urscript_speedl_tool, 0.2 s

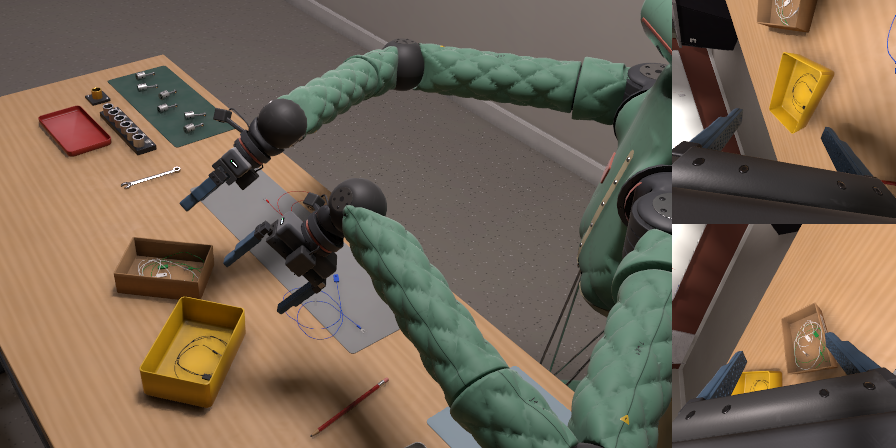R -227 830 1136, -75 61 -26, 6 45 89, 110. L -97 830 912, -73 68 -7, 69 72 -11, 110. Camera 1857, 2 61 79, 100 -3 0

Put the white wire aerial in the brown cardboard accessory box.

halt
